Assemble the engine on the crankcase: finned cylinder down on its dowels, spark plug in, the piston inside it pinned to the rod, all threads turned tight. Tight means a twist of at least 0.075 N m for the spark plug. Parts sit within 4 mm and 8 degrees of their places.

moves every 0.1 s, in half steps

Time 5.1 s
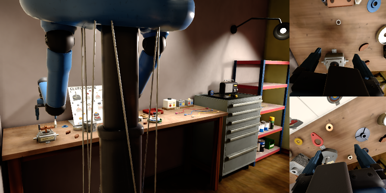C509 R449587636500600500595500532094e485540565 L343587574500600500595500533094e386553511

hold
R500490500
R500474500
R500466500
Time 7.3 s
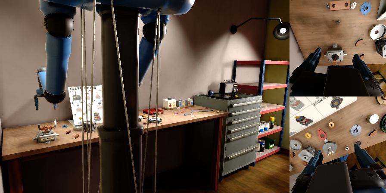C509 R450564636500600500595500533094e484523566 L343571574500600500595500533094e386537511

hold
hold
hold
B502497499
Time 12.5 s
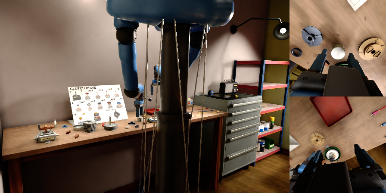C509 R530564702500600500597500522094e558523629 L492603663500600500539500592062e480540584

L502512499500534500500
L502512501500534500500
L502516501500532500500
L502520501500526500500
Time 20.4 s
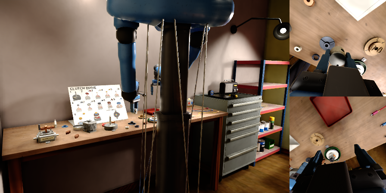C509 R530564702500600500597500522094e558523629 L479591653500600503550497587044e475544573

L424468440504472501500
L424470440504472501500
L422474440504472501500
L421476439505472503500
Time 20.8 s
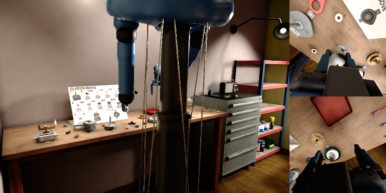C509 R530564702500600500597500522094e558523629 L462584640500600507530494595044e473547560

L419480439505474503500
L419484437505474503500
L419486437503472503500
L416488436501472502500
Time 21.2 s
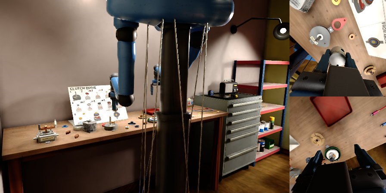C509 R530564702500600500597500522094e558523629 L444580626497599510510490599044e473548550

L416492436499472502500
L418494435499472502500
L418494435499472502500
L418496435499472502500
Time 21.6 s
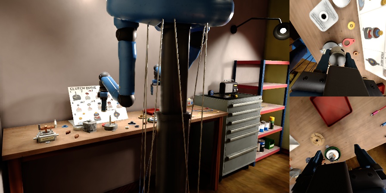C509 R530564702500600500597500522094e558523629 L428579613494599509492490599044e475548547

L416498436499472502500
L416498436499472502500
L416498436499472502500
L416500436498472501500
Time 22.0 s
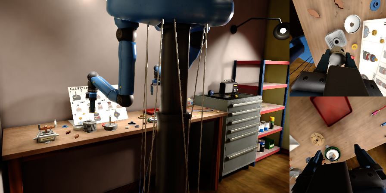C509 R530564702500600500597500522094e558523629 L408578597491599507468490594044e473548548

L416500434498472501500
L418500433499472502500
L418500435498472501500
L418500435498472501500
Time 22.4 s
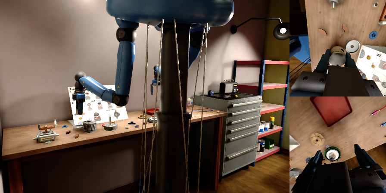C509 R530564702500600500597500522094e558523629 L390578583491599505449491585044e465547551

L416500434498472501500
L416500434499472498500
L418498435499472498500
L420498435499472496500
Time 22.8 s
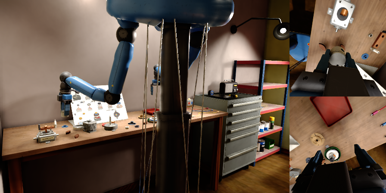C509 R530564702500600500597500522094e558523629 L372578568491600503431492572044e451545551

L420500435499472496500
L421502437499474496500
L430514442498474494500
L446528453500474492500
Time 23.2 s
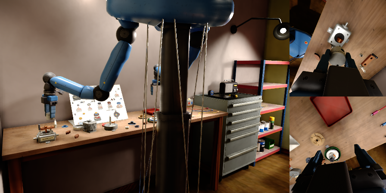C509 R530564702500600500597500522094e558523629 L355579555496600501418496557044e435539549

L468534473500480494500
L490532492499488496500
L502520499499494498500
L502506501
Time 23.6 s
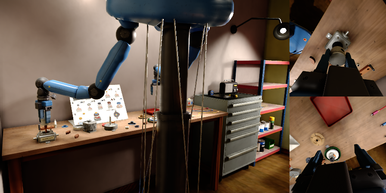C509 R530564702500600500597500522094e558523629 L351586551500600500412500547044e431537548

L502502501
hold
hold
hold
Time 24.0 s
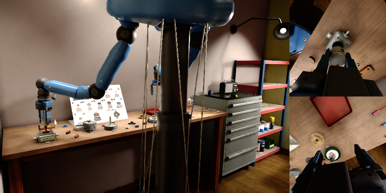C509 R530564702500600500597500522094e558523629 L351586551500600500412500547044e431537548

L500500500
L500504500
L502508499
L502510499
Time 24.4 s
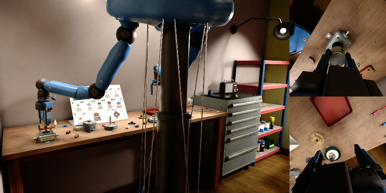C509 R530564702500600500597500522094e558523629 L351587551500600500412500547044e431537548

L500510500
L500510500
L500508500
L500508500
